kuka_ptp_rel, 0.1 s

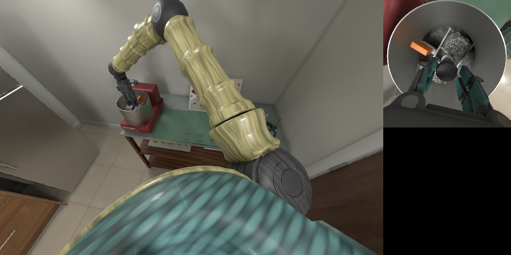R joints 114 13 28 70 141 54 148, 928 -171 240, 1 0 -100, -85 53 -1, 52. Torso joints 799. Base. Head -39 52. Camera 108 -47 840, 47 -39 -79, -64 -77 0

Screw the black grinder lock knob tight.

PTP_REL {A1 -0.69, A2 1.08, A3 2.14, A4 -0.02, A5 -2.51, A6 0.96, A7 -9.83}
GRIP(52.3)
